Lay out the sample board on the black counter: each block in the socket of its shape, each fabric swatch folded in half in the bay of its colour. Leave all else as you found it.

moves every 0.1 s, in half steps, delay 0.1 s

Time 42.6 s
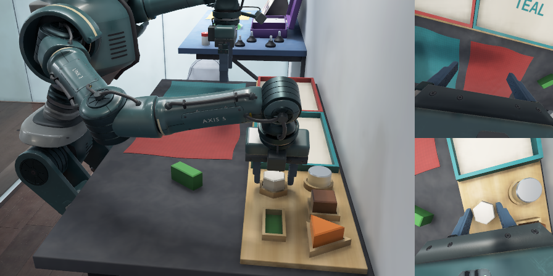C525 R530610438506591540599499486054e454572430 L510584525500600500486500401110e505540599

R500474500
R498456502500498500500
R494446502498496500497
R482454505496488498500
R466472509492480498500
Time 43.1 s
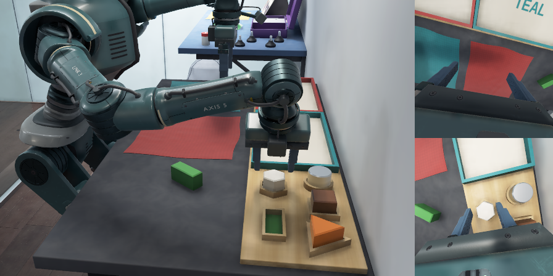C525 R530602438506592540599499487052e455569429 L510584525500600500486500401110e505540599

R454490512488474496500
R445502514486468496500
R441506514486466496500e455496476
R443504514486466496500e455492478
R443506516486466496500
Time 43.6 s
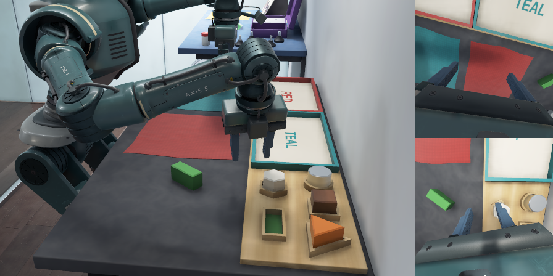C525 R517599441501596529599495513051e445568424 L510584525500600500486500401110e505540599

R443506516486466496500
R443504514486468496500
R443504514486468496500
R445506514486466496500
R445504514486466496500
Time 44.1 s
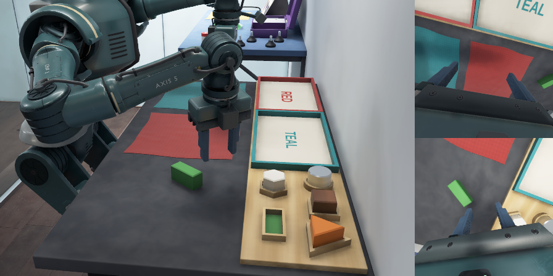C525 R501600446499599515589494545051e432566419 L510584525500600500486500401110e505540599

R447504514486468496500
R452504512488472496500
R464502509492478498500
R478502505494486498500
R490502504498494500500
